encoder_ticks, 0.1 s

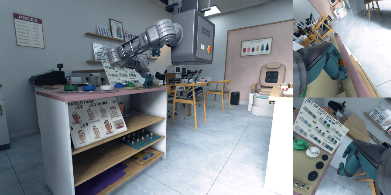R joints 97 70 -74 110 76 -82 40, 544 -333 1102, 1 0 -100, 100 -1 1, 11, tips 17 29 107, 17 65 108, 7 44 74, -10 40 66. L joints 68 24 -87 99 80 -51 -19, 430 -86 802, 1 0 -100, 0 100 0, 16, tips 17 -25 106, 17 -69 107, 6 -44 74, -10 -40 66. Torso joints 270. Base. Camera -438 948 916, 65 -75 -15, -76 -65 0
3157,2848,1203,3301,2915,1118,2501,11,17,29,107,17,65,108,7,44,74,-10,40,66,2817,2318,1055,3173,2955,1465,1830,16,17,-25,106,17,-69,107,6,-44,74,-10,-40,66,270,0,0,2048

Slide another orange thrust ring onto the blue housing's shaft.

3157,2848,1203,3301,2915,1118,2502,11,17,28,107,18,65,108,7,44,73,-10,40,65,2817,2318,1055,3174,2955,1465,1830,10,18,-30,106,17,-65,108,6,-44,74,-10,-40,66,270,0,0,2048
